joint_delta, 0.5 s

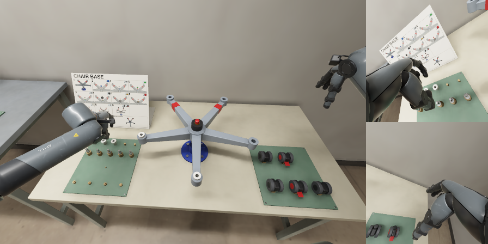R joints -2 69 22 108 50 -87 39, 499 -578 371, 0 -1 -100, 82 -57 0, 96, tips 17 -13 122, 29 106 123, 6 107 125, -18 107 121. L joints 41 56 -56 97 36 -57 57, 658 225 159, 0 0 -100, -100 0 0, 21, tips 17 -20 108, 26 -72 109, 6 -44 75, -13 -40 67. Torso joints 681. Base. Head -10 46. Camera 130 -14 711, 69 -12 -72, -18 -98 0

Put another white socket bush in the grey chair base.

L508433505269487569512501t500500500i500500500m500500500r500500499 B500500500 E499500
